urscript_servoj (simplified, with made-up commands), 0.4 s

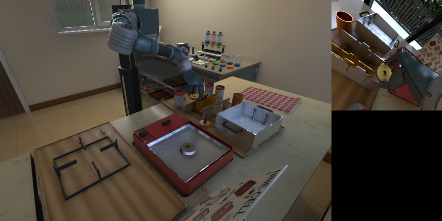R joints 84 49 -110 119 36 -77 104, 505 -150 877, 0 0 -100, 94 -34 -1, 48, tips 14 13 124, 24 76 126, 6 75 125, -10 43 56, -22 42 51. Torso joints 714. Base. Camera 831 -929 1277, -47 72 -50, 84 54 -2
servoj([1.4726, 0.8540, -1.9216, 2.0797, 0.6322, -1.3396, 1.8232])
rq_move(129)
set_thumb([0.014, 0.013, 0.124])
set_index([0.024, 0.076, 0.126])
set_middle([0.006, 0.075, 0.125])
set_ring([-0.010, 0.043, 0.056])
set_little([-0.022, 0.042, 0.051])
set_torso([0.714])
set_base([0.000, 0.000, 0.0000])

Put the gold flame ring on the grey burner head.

servoj([1.4980, 1.0305, -1.9600, 1.9402, 0.6419, -1.0973, 1.6230])
rq_move(168)
set_thumb([0.017, 0.040, 0.119])
set_index([0.023, 0.062, 0.123])
set_middle([0.006, 0.062, 0.122])
set_torso([0.713])
